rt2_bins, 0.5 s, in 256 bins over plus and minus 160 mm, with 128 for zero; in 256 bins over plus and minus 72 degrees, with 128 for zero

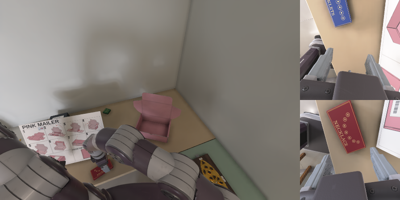R 286 255 83, 0 -1 -100, 91 42 -1, 83. L 213 487 88, 0 -2 -100, 100 -3 0, 70. Base. Camera 24 4 824, 72 0 -69, 1 -100 0

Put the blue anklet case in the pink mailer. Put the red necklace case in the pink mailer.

0 118 152 122 128 128 146 30 94 191 115 128 128 165 65 128 128 128
